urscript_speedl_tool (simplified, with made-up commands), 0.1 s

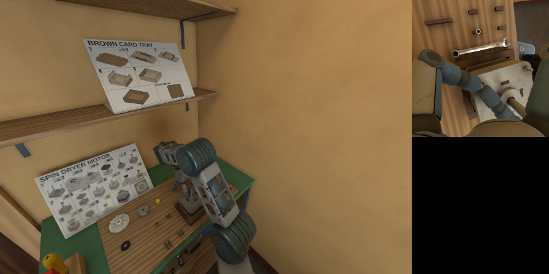R -62 628 539, 40 91 -8, -20 1 -98, 3, tips 0 -11 129, 124 0 138, 0 11 129, -124 0 138. Base. Camera 727, 0 50 87, 100 0 0

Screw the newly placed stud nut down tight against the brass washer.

speedl(in_tool([-0.005, 0.010, -0.002, -0.59, 0.00, 1.34]), a=5)
rq_move(255)
set_thumb([0.000, 0.030, -0.014])
set_index([-0.030, 0.000, 0.021])
set_middle([0.000, -0.033, -0.021])
set_ring([0.023, 0.000, 0.018])
set_base([0.000, 0.000, 0.00])
